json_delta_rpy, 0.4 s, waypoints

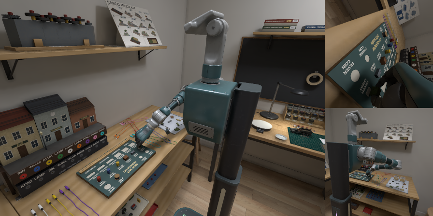R 438 8 48, 47 0 -88, 0 100 0, 7, tips 15 31 124, 16 61 125, 6 45 64, -10 42 57, -22 41 52. Base. Camera -118 651 680, 48 -78 -40, -85 -53 2

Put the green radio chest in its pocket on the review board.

{"arm": {"position": {"x": 0.2, "y": -0.2, "z": -8.0}, "grip": 0.00, "thumb": {"thumb_x": 1.1, "thumb_y": 7.2, "thumb_z": -1.6}, "index": {"index_x": 0.7, "index_y": -7.5, "index_z": -2.3}, "middle": {"middle_x": -0.1, "middle_y": 0.0, "middle_z": -0.1}, "ring": {"ring_x": -0.1, "ring_y": 0.2, "ring_z": -0.3}, "little": {"little_x": 0.4, "little_y": 0.0, "little_z": 0.0}}, "base": {"forward": -0.1, "left": 0.1, "turn_left": 0.0}}
